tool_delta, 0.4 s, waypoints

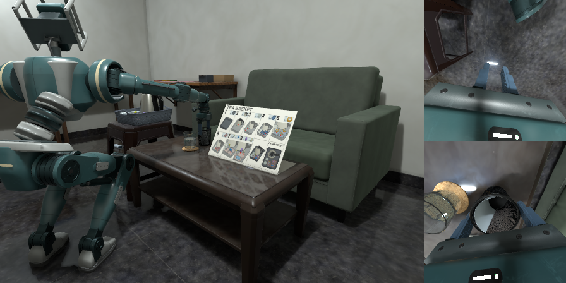R -51 332 1459, 0 100 0, 45 0 89, 92. L -842 176 1410, 0 100 0, -76 0 -65, 27. Base. Camera 817, 0 26 96, 100 1 0

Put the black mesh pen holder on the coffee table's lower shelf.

R500500500500500500490 B500500500
